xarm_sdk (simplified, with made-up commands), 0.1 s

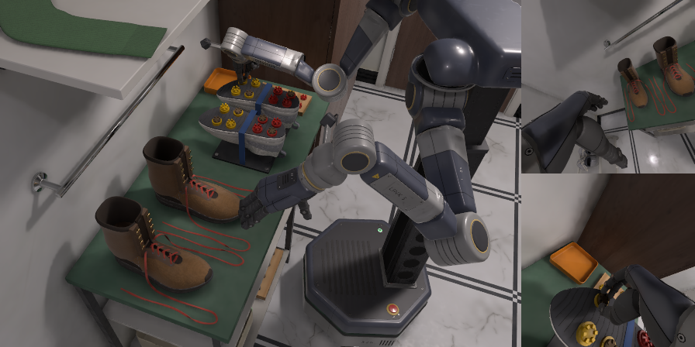R 517 -293 171, -1 0 -100, -22 -98 0, 16, tips 16 30 124, 24 61 125, 5 60 125, -10 40 62, -21 40 56. L 404 441 410, 0 0 -100, -100 0 0, 96, tips 15 12 123, 21 -106 124, 4 -106 125, -13 -107 122, -28 -104 102. Base. Camera 426 972 1144, 1 -65 -76, -100 -3 1
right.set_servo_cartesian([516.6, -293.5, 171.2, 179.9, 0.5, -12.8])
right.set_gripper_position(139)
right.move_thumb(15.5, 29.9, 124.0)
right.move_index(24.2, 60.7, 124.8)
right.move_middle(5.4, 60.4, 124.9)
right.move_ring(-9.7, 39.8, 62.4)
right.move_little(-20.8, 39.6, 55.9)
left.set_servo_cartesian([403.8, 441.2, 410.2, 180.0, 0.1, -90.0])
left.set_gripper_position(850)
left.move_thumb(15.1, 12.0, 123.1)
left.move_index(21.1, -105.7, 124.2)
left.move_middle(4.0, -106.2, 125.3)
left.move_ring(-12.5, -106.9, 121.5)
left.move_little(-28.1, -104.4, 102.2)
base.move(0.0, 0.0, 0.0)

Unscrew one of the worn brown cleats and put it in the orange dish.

right.set_servo_cartesian([516.6, -293.3, 172.0, 180.0, 0.2, 1.8])
right.set_gripper_position(0)
right.move_thumb(16.7, 49.4, 118.0)
right.move_index(22.5, 50.1, 121.3)
right.move_middle(5.2, 50.0, 120.4)
right.move_ring(-9.7, 39.7, 59.4)
right.move_little(-20.6, 39.6, 54.7)
left.set_servo_cartesian([402.9, 441.4, 410.5, 180.1, 0.1, -90.0])
base.move(0.1, 0.1, 0.0)
